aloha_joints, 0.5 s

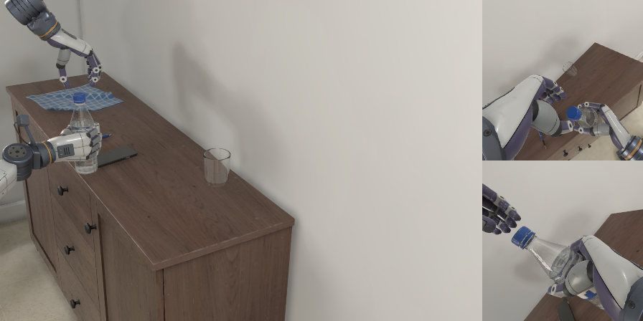R joints -15 13 -34 121 110 27 -22, 465 -30 215, 68 74 2, 73 -68 4, 38, tips 15 6 126, 21 62 124, 3 54 125, -12 59 122, -28 71 109. L joints 103 16 -89 119 -114 90 -87, 442 -50 350, 0 0 -100, -98 18 0, 46, tips 15 -18 124, 21 -78 125, 4 -80 125, -12 -80 121, -27 -82 110. Torso joints 776. Camera -20 -1519 882, 49 75 -44, 85 -53 3
[1.792, 0.278, -1.546, 2.074, -1.987, 1.578, -1.520, 0.48, 0.015, -0.018, 0.124, 0.021, -0.078, 0.125, 0.004, -0.080, 0.125, -0.012, -0.080, 0.121, -0.027, -0.082, 0.110, -0.261, 0.226, -0.591, 2.110, 1.913, 0.477, -0.376, 0.39, 0.015, 0.006, 0.126, 0.021, 0.062, 0.124, 0.003, 0.054, 0.125, -0.012, 0.059, 0.122, -0.028, 0.071, 0.109, 0.776]

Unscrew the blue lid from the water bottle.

[1.724, 0.418, -1.539, 2.104, -1.985, 1.284, -1.987, 0.51, 0.015, -0.015, 0.124, 0.021, -0.079, 0.125, 0.004, -0.079, 0.125, -0.012, -0.079, 0.121, -0.027, -0.082, 0.109, -0.260, 0.228, -0.593, 2.114, 1.921, 0.482, -0.385, 0.23, 0.014, 0.028, 0.126, 0.020, 0.051, 0.120, 0.004, 0.048, 0.122, -0.012, 0.054, 0.121, -0.027, 0.068, 0.109, 0.776]
